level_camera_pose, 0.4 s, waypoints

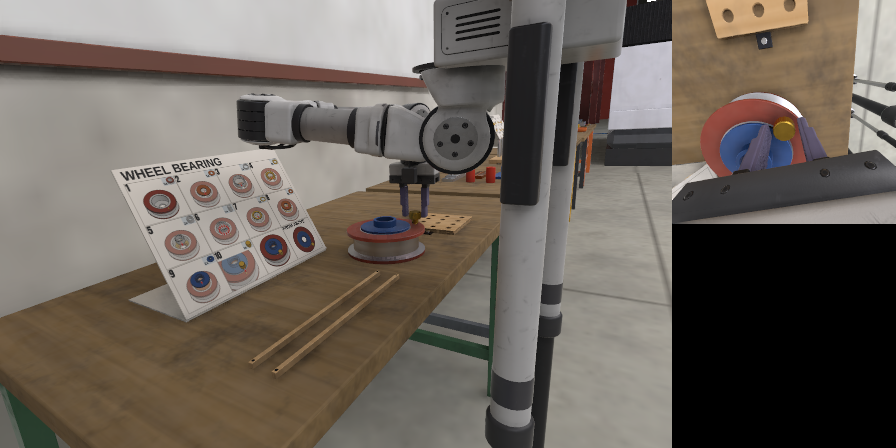R 178 232 947, 0 100 0, 87 0 -49, 37. Base. Camera 324, -2 25 97, 100 7 0
R545558487500600500587500451037 B500500500

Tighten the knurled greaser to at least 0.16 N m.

R545558487500600500598500479037
